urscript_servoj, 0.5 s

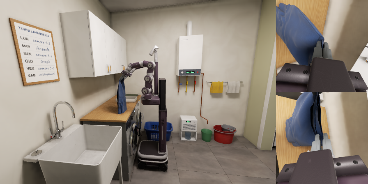R joints -19 -12 -8 123 35 34 -106, 393 0 1342, 57 53 -63, 74 0 67, 9. L joints -17 -12 -12 122 -22 45 120, 405 145 1339, 67 8 -74, 74 0 67, 6. Torso joints 768. Base. Camera -83 1735 1484, 16 -97 -19, -99 -15 -3
servoj([-0.3267, -0.2106, -0.1349, 2.1388, 0.6145, 0.5892, -1.8492]) # right
rq_move(231) # right
servoj([-0.3018, -0.2173, -0.2069, 2.1237, -0.3908, 0.7885, 2.0876]) # left
rq_move(238) # left
set_torso([0.768])
set_base([0.000, 0.000, 0.0000])

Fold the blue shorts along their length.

servoj([-0.2659, -0.0852, -0.0977, 2.0475, 0.7408, 0.5635, -2.0181]) # right
rq_move(240) # right
servoj([-0.2502, -0.0902, -0.1717, 2.0434, -0.3877, 0.6874, 2.0674]) # left
rq_move(236) # left
set_base([0.000, 0.000, -0.0001])
